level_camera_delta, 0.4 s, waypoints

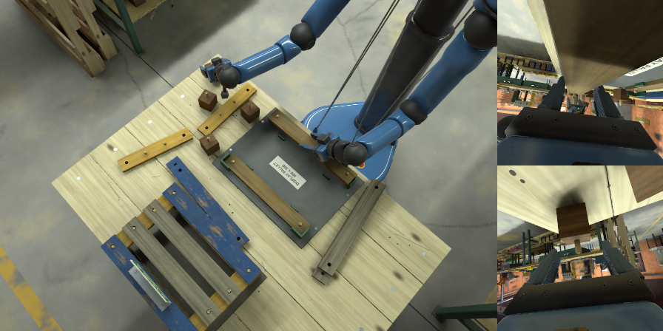R -144 1237 959, -34 62 71, -90 0 -43, 81. L 222 1252 625, -55 65 53, -70 0 -72, 53. Base. Camera 1328, 0 92 39, 100 0 0

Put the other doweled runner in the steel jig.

R501501500 L500505502500502500490 B500500500
